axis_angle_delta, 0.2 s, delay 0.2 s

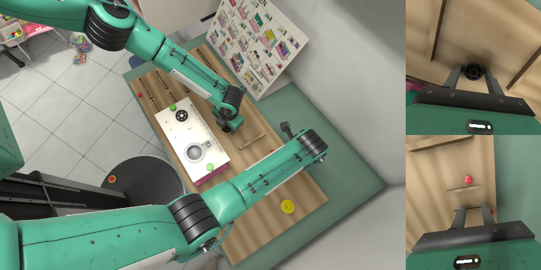R 626 -351 853, 0 0 -100, 100 -7 0, 35. L 554 -106 828, 0 0 -100, 17 -99 0, 59. Base. Camera 320 -348 1620, 16 32 -93, 81 -58 -6

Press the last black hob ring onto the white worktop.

right position: 0.0 0.0 0.0
left position: 0.0 0.0 0.0; rotation: 0.56 0.83 0.04 0.1; gripper: 3.2
base: 0.0 0.0 0.0
